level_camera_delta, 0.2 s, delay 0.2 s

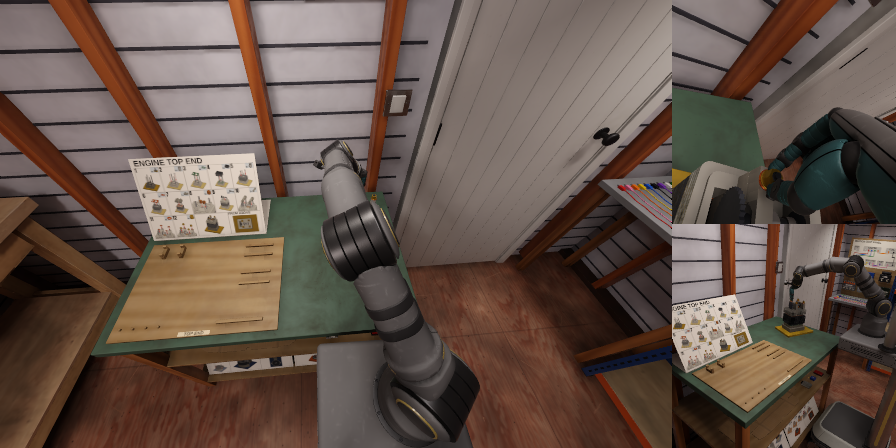R 64 521 583, 0 100 1, 67 0 74, 0, tips 7 30 103, 15 47 105, 6 38 53. Base. Camera 745, 0 76 65, 100 0 0

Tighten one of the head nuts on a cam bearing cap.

R501500498500500500500t516529485i505472483m500500500 B500500500
